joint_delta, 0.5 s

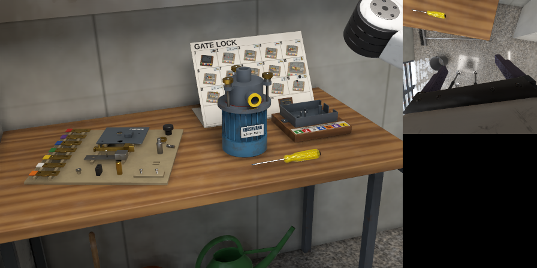R joints -60 110 61 125 73 102 86, 617 -33 338, 26 11 -96, 40 -92 1, 110. Torso joints 665. Base. Camera -347 772 663, 89 -19 -41, -23 -97 -5

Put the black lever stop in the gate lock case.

R499499501499501500502500 B577484586
